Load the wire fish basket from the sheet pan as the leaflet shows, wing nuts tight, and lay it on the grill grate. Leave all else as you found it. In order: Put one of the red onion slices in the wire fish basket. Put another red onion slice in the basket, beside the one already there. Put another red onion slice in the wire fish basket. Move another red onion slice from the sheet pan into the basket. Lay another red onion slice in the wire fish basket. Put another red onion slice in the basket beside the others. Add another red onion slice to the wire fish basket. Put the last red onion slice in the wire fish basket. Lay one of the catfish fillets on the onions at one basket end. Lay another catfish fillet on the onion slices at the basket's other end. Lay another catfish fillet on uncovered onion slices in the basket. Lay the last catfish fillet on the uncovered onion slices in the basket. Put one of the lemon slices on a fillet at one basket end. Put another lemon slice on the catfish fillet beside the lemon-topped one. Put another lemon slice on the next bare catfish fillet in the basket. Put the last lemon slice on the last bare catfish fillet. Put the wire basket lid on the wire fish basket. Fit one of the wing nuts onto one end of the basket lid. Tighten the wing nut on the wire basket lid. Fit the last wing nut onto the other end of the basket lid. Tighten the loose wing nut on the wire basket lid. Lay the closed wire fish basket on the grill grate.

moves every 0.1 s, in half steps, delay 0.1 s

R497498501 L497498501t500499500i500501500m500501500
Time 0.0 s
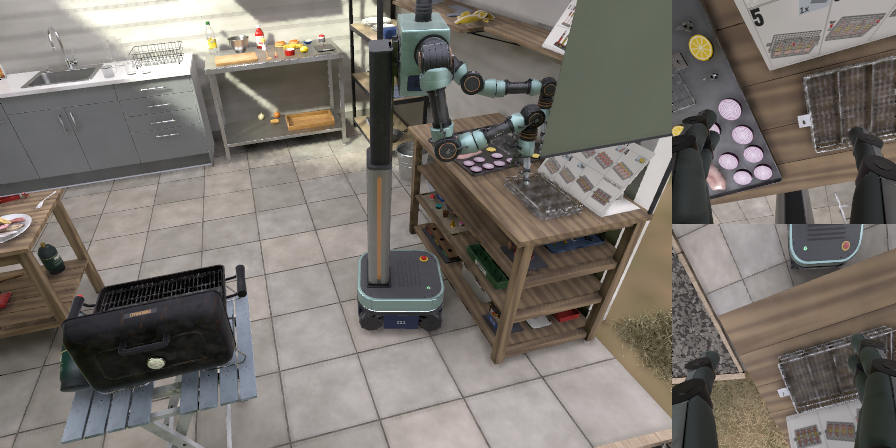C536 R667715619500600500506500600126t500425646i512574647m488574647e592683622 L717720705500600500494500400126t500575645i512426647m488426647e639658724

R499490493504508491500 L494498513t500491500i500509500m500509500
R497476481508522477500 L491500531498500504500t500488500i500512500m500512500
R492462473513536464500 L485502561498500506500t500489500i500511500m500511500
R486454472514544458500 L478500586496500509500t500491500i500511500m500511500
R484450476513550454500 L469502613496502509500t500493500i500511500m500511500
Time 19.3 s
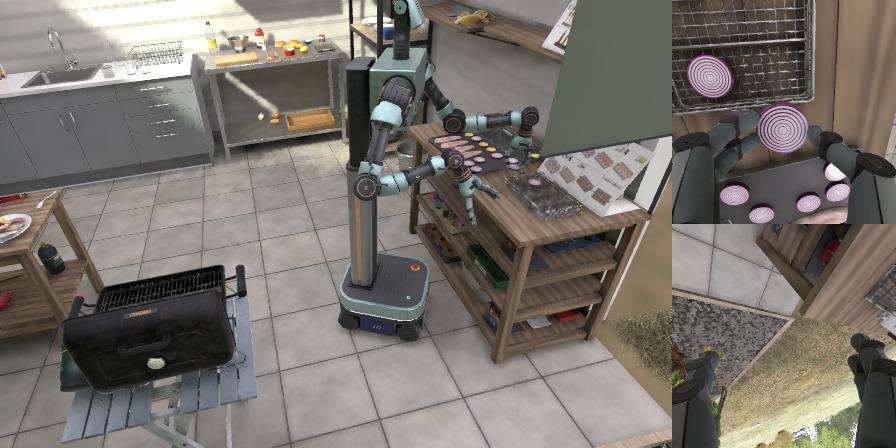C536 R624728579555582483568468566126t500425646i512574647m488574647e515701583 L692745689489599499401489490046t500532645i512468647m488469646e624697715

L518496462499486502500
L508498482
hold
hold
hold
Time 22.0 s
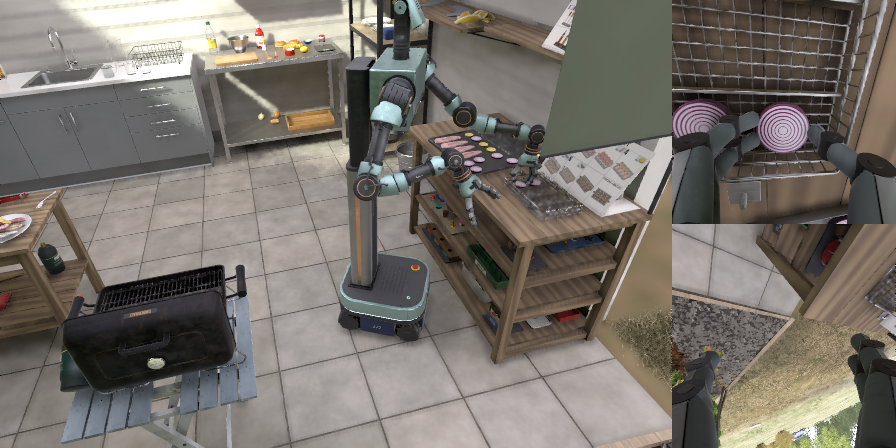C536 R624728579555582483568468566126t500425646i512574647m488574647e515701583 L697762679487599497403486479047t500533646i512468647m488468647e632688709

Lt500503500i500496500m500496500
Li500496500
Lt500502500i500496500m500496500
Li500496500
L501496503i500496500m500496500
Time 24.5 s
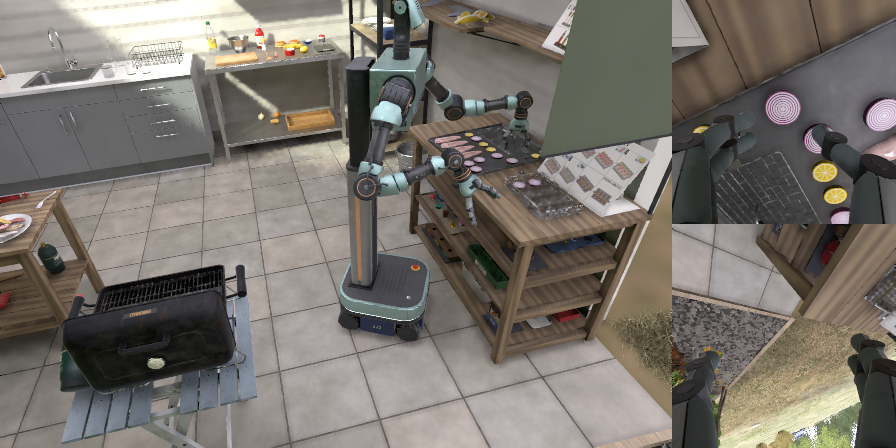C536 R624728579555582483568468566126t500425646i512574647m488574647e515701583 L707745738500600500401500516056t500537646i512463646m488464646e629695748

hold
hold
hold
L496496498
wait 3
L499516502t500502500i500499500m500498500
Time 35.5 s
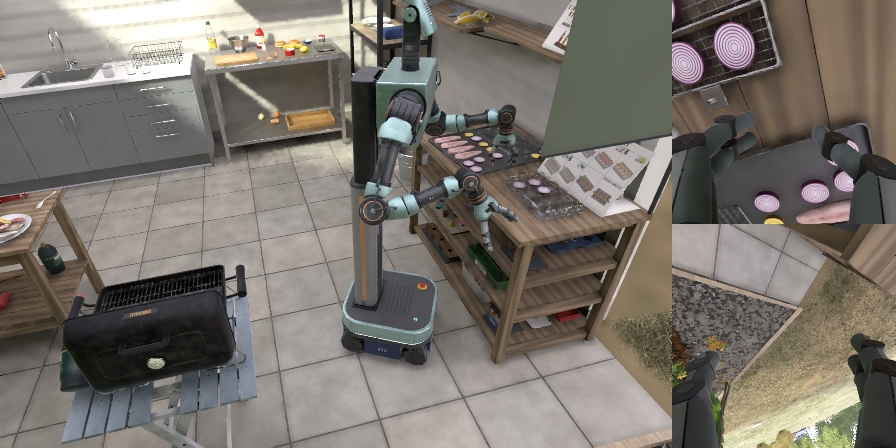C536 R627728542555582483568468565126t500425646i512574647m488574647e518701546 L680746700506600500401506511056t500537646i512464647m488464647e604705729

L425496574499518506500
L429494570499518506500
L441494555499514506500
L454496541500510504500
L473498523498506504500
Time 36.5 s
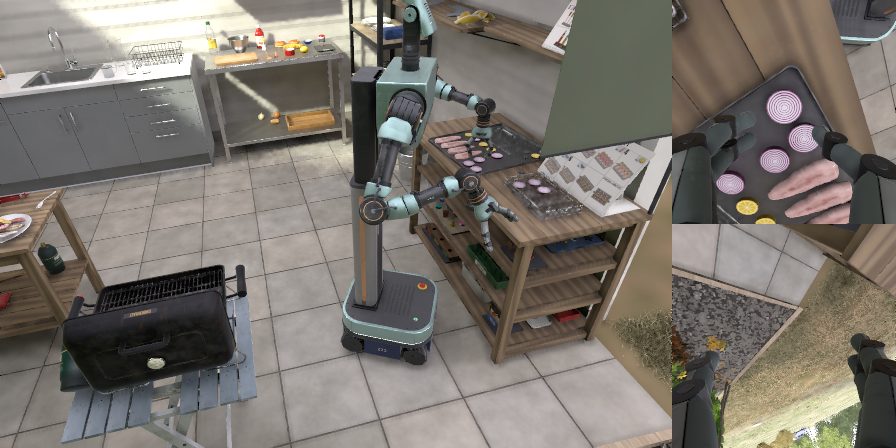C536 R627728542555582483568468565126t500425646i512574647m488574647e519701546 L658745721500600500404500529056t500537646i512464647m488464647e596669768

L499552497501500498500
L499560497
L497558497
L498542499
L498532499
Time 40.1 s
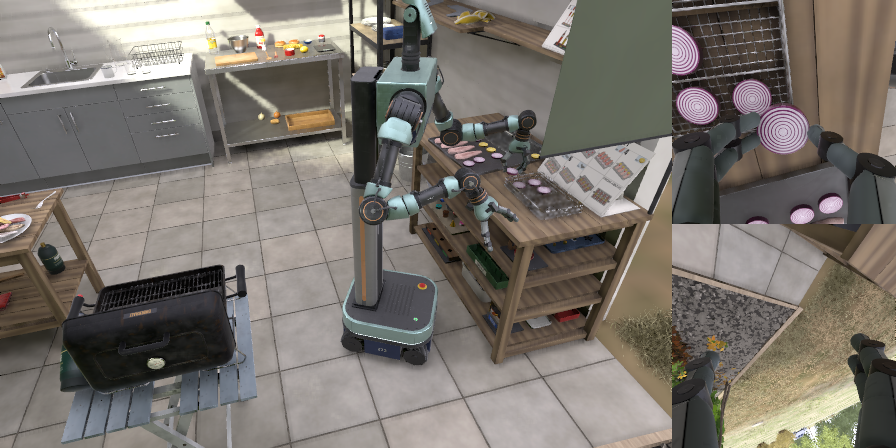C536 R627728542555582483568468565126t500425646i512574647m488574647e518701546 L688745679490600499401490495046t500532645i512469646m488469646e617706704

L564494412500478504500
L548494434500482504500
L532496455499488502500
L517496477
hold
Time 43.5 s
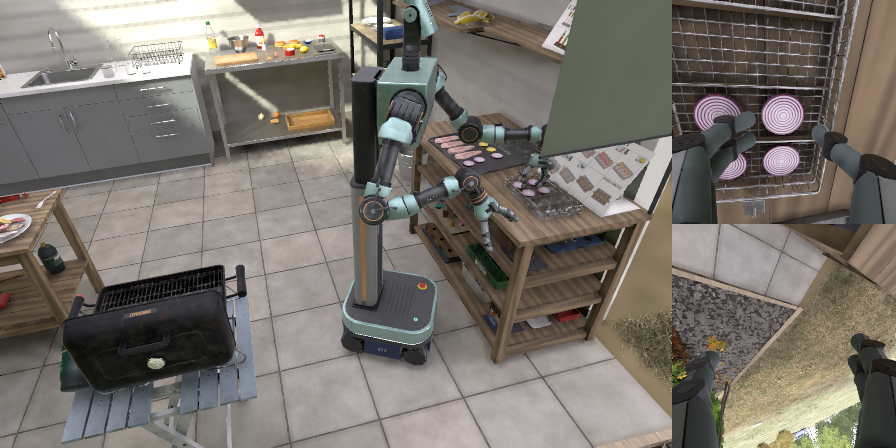C536 R627728542555582483568468565126t500425646i512574647m488574647e518701546 L701753661487599497403487480056t500537646i512464646m488464646e632696685

L483488610499528497500
L483494615500528496500
L482496612500526496500
L483496610500526496500
L483494610500526496500
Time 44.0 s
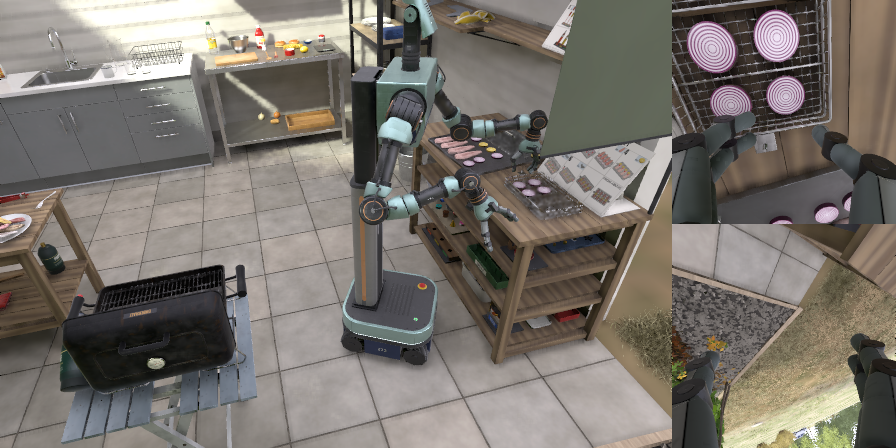C536 R627728542555582483568468565126t500425646i512574647m488574647e518701546 L698747687490600499400490501056t500537646i512464646m488464646e626701704

L482494608500526496500
L483496610500526496500
L483496610498524495500
L482494612498526495500
L482494612500526496500
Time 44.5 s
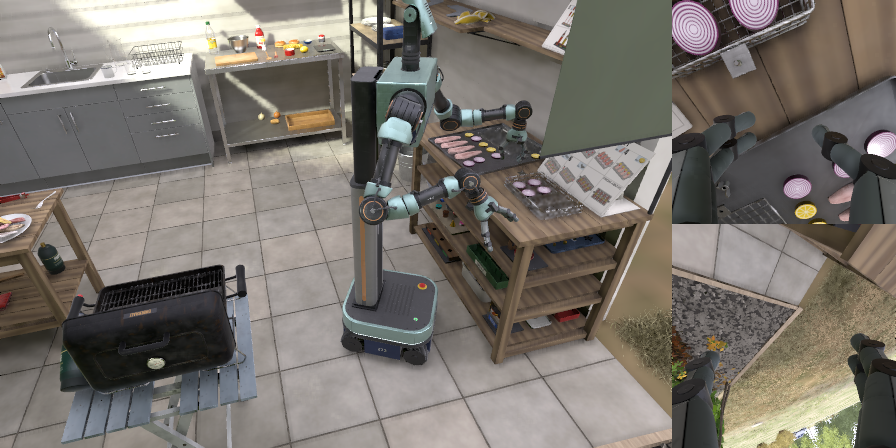C536 R627728542555582483568468565126t500425646i512574647m488574647e518701546 L694746715495600500403495524056t500537646i512464646m488464646e619697729

L483494610500526496500
L482496608500526496500
L483494601500524496500
L486494594500522496500
L488496573499516497500
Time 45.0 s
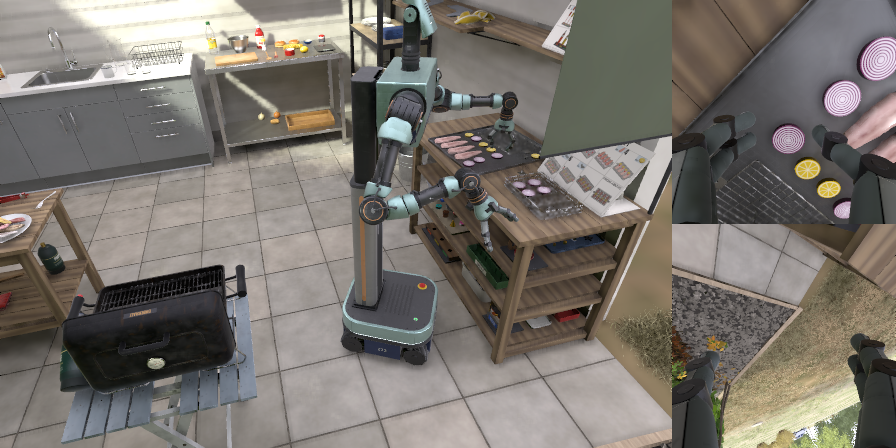C536 R627728542555582483568468565126t500425646i512574647m488574647e518701546 L690746740498600500410498544056t500537646i512464646m488464646e612684752

L490496548499512497500
L494498524
hold
hold
hold
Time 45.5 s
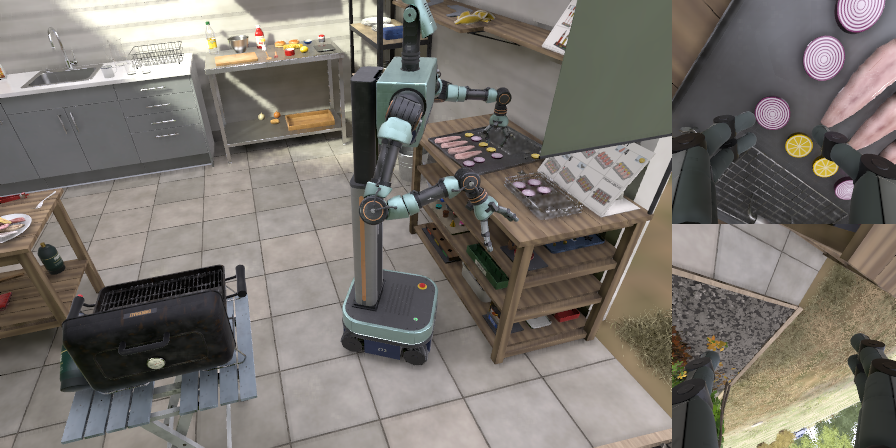C536 R627728542555582483568468565126t500425646i512574647m488574647e518701546 L688745754500600500415501553056t500537646i512464646m488464646e609677759

hold
hold
L496496498
L497496497
hold
hold
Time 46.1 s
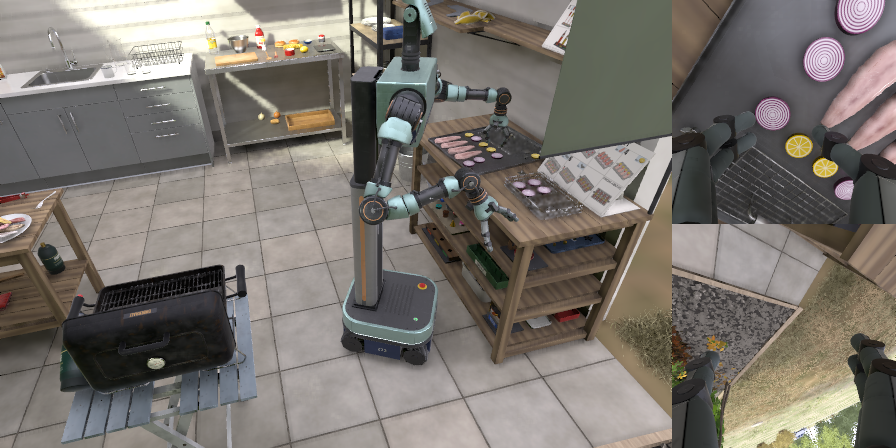C536 R627728542555582483568468565126t500425646i512574647m488574647e518701546 L688745753500600500415500553056t500537646i512464646m488464646e609677759

hold
B502497503
B506487512
B514474525
B521461537
B527452546
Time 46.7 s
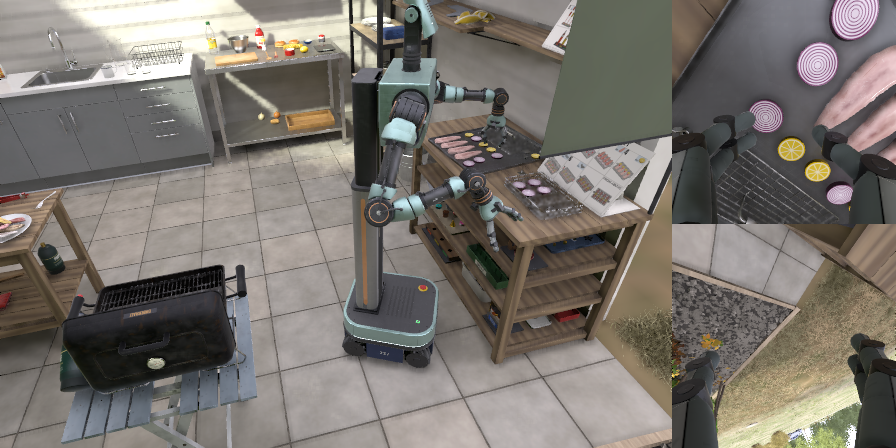C536 R633727540556582485565468569126t500425646i512574647m488574647e523701540 L684746754501600499413501549056t500537646i512464646m488464646e606678755

B529448550
B530447551
B528451548
B524457543
L497500503 B518468533
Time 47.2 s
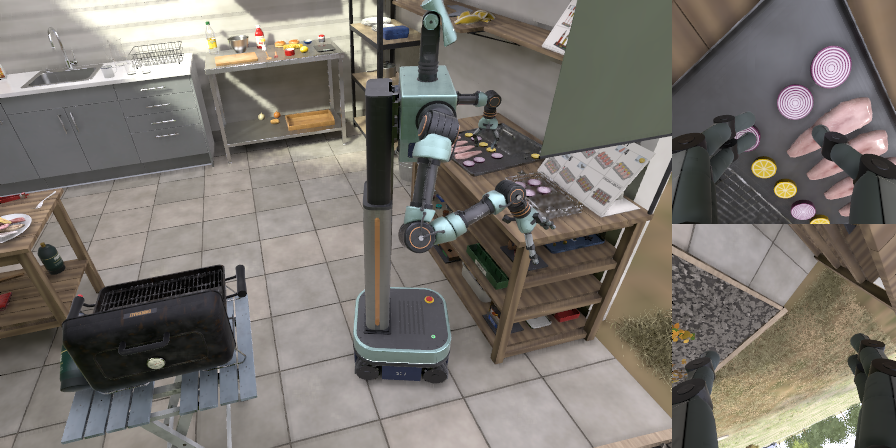C536 R656728527557582495554468578126t500425646i512574647m488574647e548701509 L673745746500600500406500535056t500537646i512464646m488464646e594677736

B510481519
hold
hold
hold
hold
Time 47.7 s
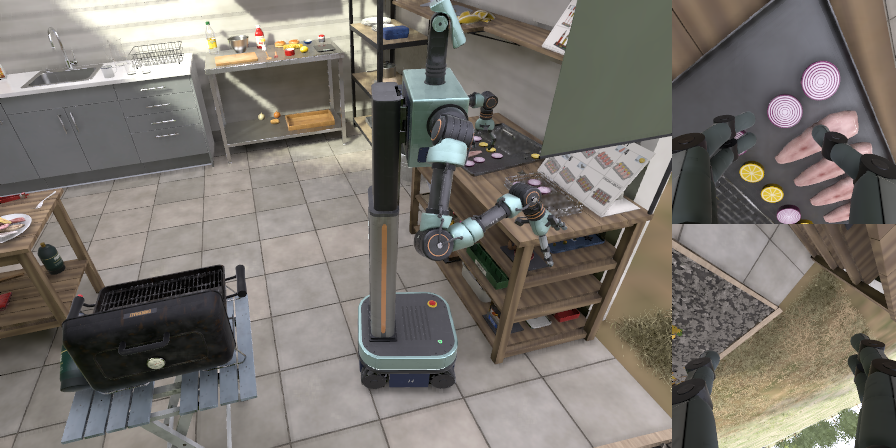C536 R665728524557582498549468581126t500425646i512574647m488574647e559701499 L668745744501600500404501529056t500537646i512464646m488464646e590677729

hold
hold
hold
hold
hold
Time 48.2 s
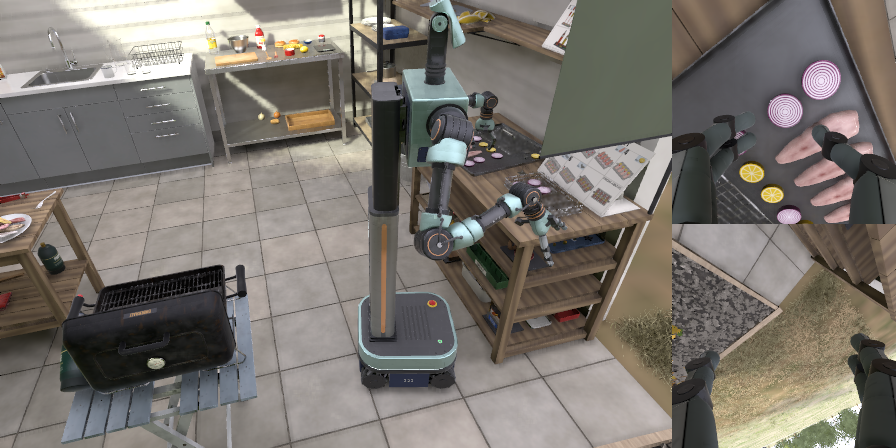C536 R665728524557582498549468581126t500425646i512574647m488574647e559701500 L668745744500600500404500529056t500537646i512464646m488464646e590677728

hold
L500514500t500502499i500498500m500498500
L499532502
L499552502t500502500
L500560504
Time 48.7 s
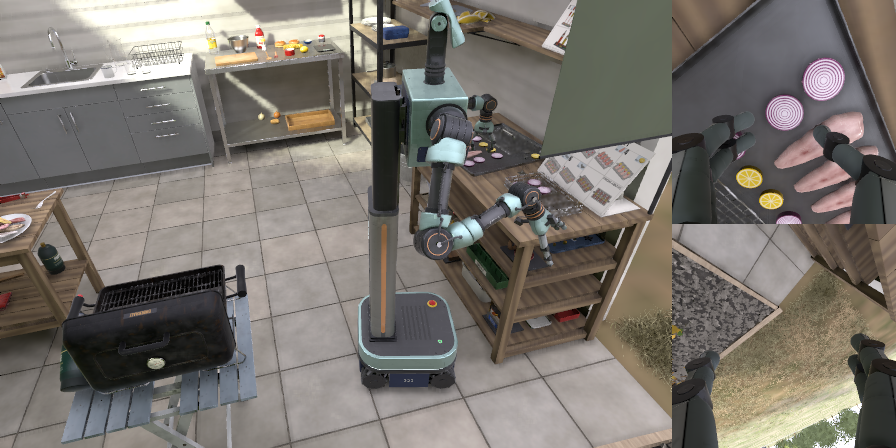C536 R665728524557582498549468581126t500425646i512574647m488574647e559701500 L668748744500600500404500529058t500538645i512463646m488463646e591680727

L499558502
L498542499502500501500
L498530499
L498522499
L498514499
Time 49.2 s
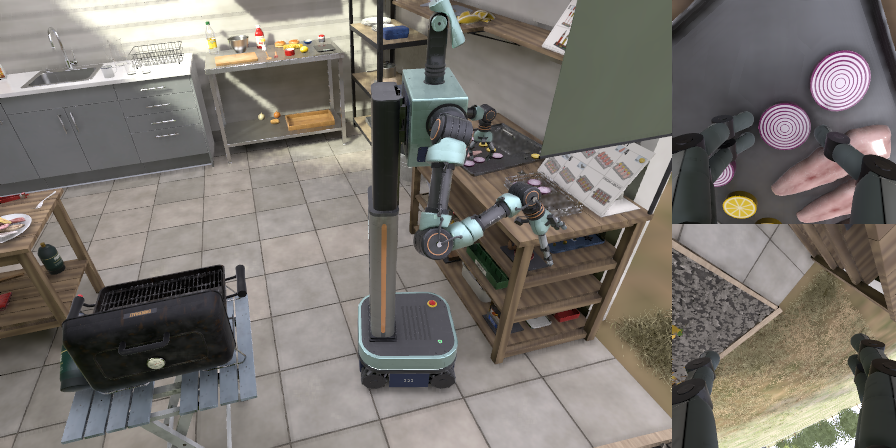C536 R665728524557582498549468581126t500425646i512574647m488574647e559701500 L668762745500600500404500529060t500539646i512462646m488463646e594687721

hold
hold
hold
Lt500496500i500504501m500504501
Lt500495500i500505501m500505501
Lt500495500m500505500
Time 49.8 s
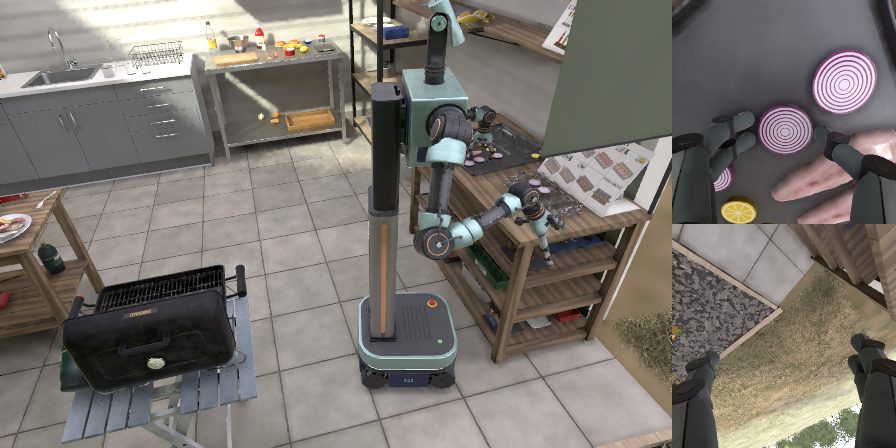C536 R665728524557582498549468581126t500425646i512574647m488574647e559701500 L668763745500600500404500529057t500538646i512463646m488464647e595688720

Lt500495500i500505500m500505500
Lt500495500i500505500m500505500
Lt500500499i500505500m500501500
Lt500501500i500505500
Lt500496499i500502499m500503499
Lt500491499i500504499m500506499
Lt500486497i500507498m500508498
L496498500i500508499m500509499
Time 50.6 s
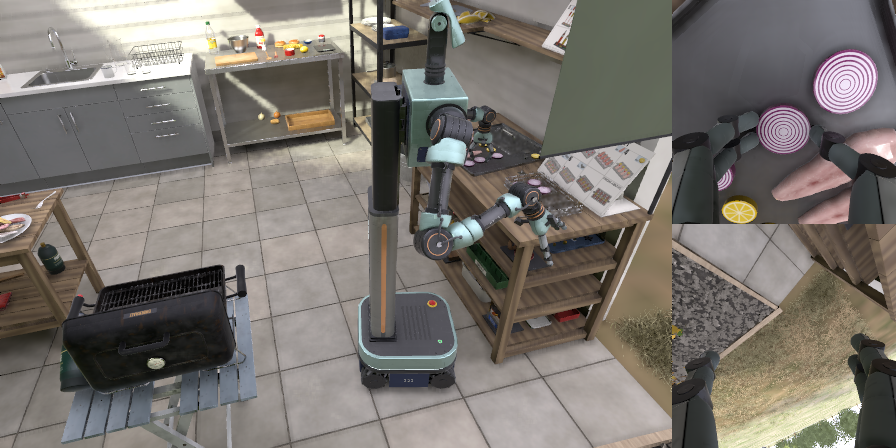C536 R665728524557582498549468581126t500425646i512574647m488574647e559701500 L669763745500600500404500529050t500534645i512467647m488467647e594688720

L496490500i500509499
L496476500m500510499
L498456499m500510498
L501442494
L513434475500496500500
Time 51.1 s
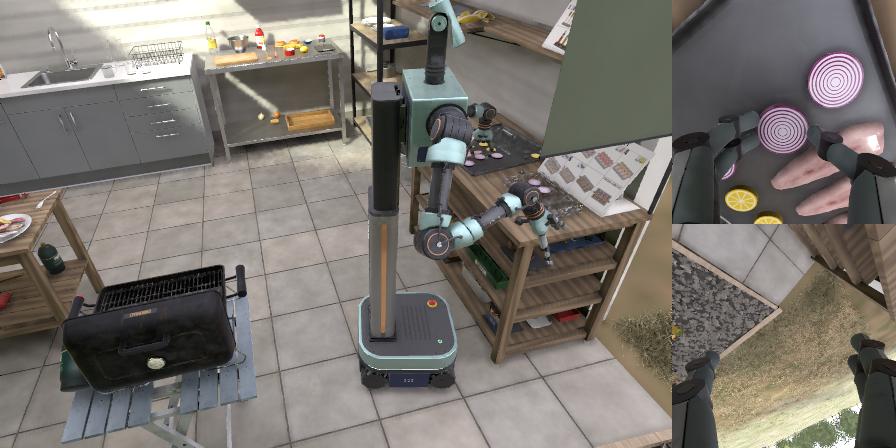C536 R665728524557582498549468581126t500425646i512574647m488574647e559701500 L668757745500600501404500529046t500532645i512468647m488468647e593686722

L524438449499492497500
L537458424499490497500
L546480409500488496500
L551494400500486496500
L551496400500486496500
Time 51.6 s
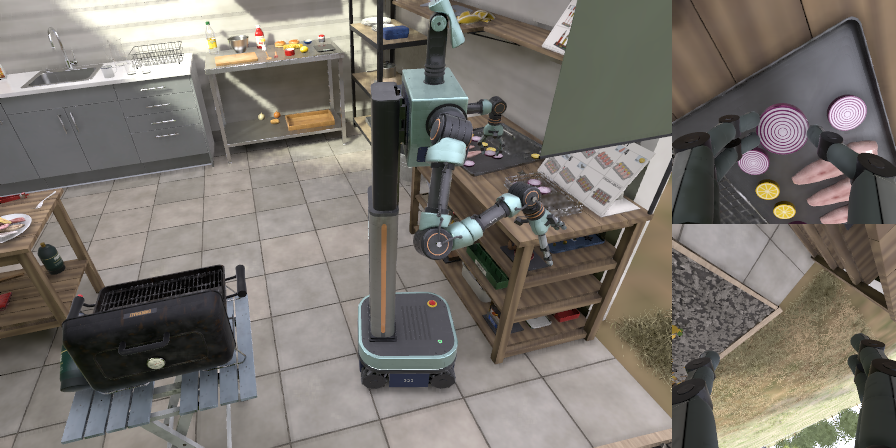C536 R665728524557582498549468581126t500425646i512574647m488574647e559701500 L677747729502600501402502521046t500532645i512468647m488468647e595687720

L550496398499486497500
L550494399500486496500
L549494401500486496500
L549494401500486496500
L548496403500486496500
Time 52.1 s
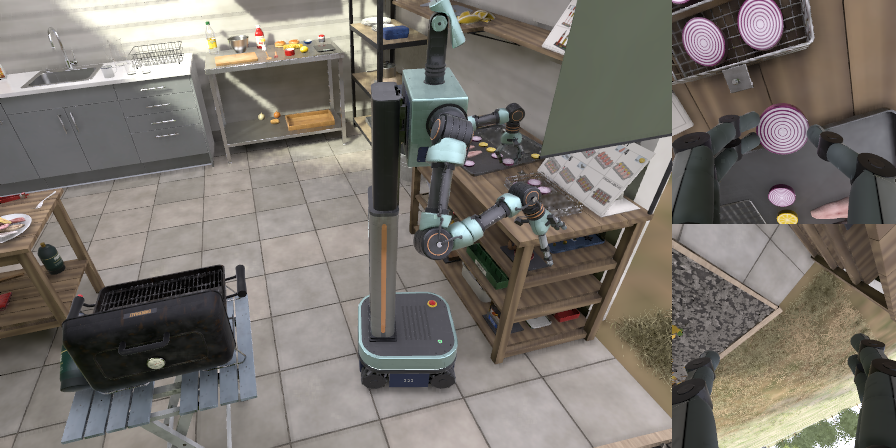C536 R665728524557582498549468581126t500425646i512574647m488574647e559701500 L689746706505600501401505510046t500532645i512468647m488468647e607699701

L550496399500486496500
L549496401500486496500
L550496399500486496500
L549496401500486496500
L551496402500486496500
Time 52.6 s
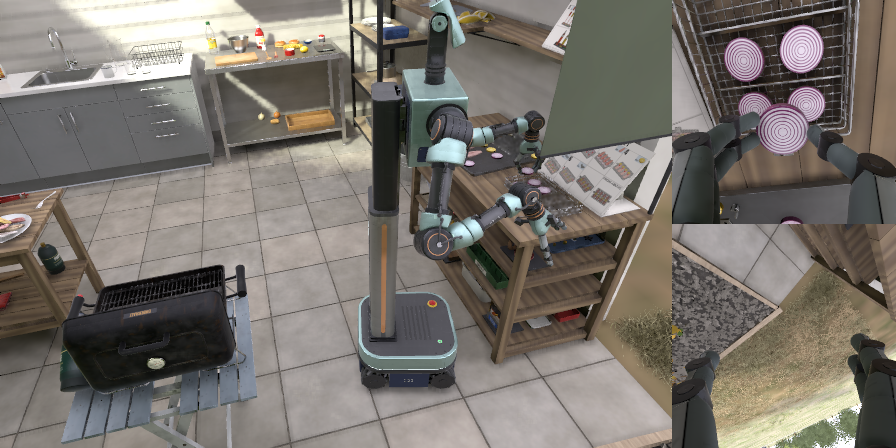C536 R665728524557582498549468581126t500425646i512574647m488574647e559701500 L704746678509600501400509496046t500532645i512468647m488468647e619703678

L551494402501486494500
L548494403501486494500
L547496407500486496500
L542496418500488496500
L531496437500490496500
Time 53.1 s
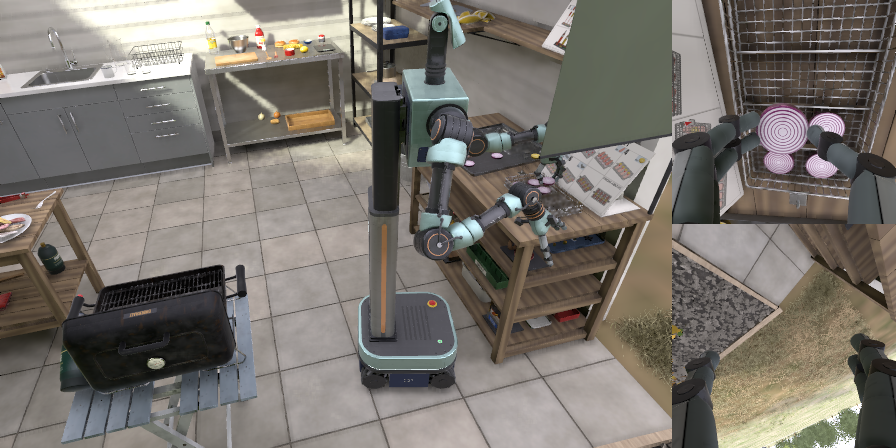C536 R665728524557582498549468581126t500425646i512574647m488574647e559701500 L717745654512599503402512483046t500532645i512468647m488468647e630697658

L517496460499494497500
L508496482
hold
hold
hold
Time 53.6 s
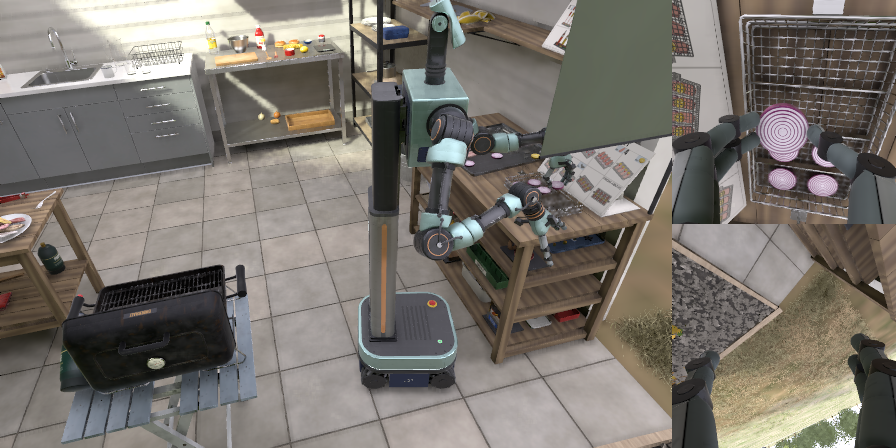C536 R665728524557582498549468581126t500425646i512574647m488574647e559701499 L721745646513599503403514480046t500532645i512468647m488468647e634693651

hold
hold
L498498504
hold
L498498504
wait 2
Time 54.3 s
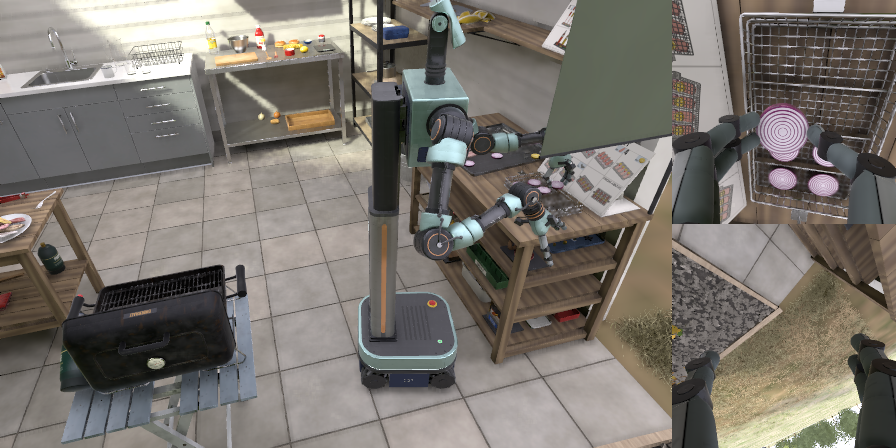C536 R665728524557582498549468581126t500425646i512574647m488574647e559701499 L721745646513599503403514480046t500532645i512468647m488468647e634693651

hold
L496514500500498500500
L494530498
L496548498
L500556500
L503552503
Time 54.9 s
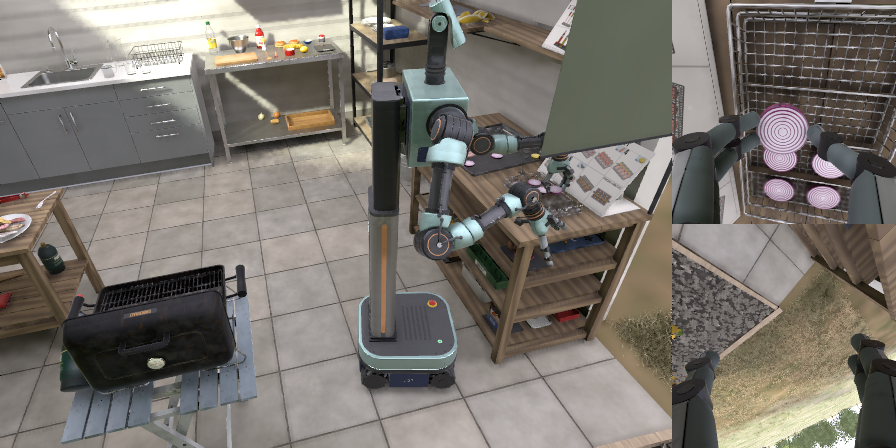C536 R665728524557582498549468581126t500425646i512574647m488574647e559701499 L721752646513599503403513479046t500532645i512468647m488468647e633693651

L504540502
L504528502
L499522502
L499510502
hold
